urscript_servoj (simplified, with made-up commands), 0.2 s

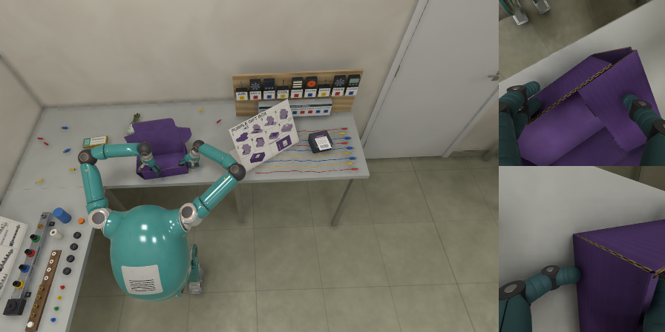R joints 131 85 -92 111 125 -63 -51, 488 -149 10, -3 47 -88, -13 88 46, 12, tips 0 -10 125, 12 21 128, -12 16 130. L joints 148 50 -84 106 -68 98 147, 440 54 84, 10 19 -98, 47 85 22, 102, tips 0 60 146, 12 -59 147, -12 -59 147. Torso joints 307. Base. Camera -598 -571 1646, 55 2 -83, -2 -100 -4
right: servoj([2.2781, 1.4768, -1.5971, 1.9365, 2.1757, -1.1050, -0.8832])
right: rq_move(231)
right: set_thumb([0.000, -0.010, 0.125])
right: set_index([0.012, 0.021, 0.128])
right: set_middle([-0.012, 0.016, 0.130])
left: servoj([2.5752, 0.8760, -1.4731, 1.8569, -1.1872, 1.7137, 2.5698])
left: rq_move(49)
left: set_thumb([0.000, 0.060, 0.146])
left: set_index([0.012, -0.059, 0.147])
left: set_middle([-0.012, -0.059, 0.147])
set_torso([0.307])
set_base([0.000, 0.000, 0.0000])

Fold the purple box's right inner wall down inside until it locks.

right: servoj([2.2360, 1.4643, -1.6136, 1.9199, 2.1873, -1.0889, -0.9124])
right: rq_move(227)
right: set_thumb([0.000, -0.015, 0.129])
right: set_index([0.012, 0.025, 0.130])
right: set_middle([-0.012, 0.009, 0.129])
left: servoj([2.5433, 0.8991, -1.4702, 1.8609, -1.1818, 1.6786, 2.5573])
left: rq_move(78)
left: set_thumb([0.000, 0.046, 0.148])
left: set_index([0.012, -0.060, 0.146])
left: set_middle([-0.012, -0.057, 0.147])
set_torso([0.306])
set_base([0.000, 0.000, -0.0001])
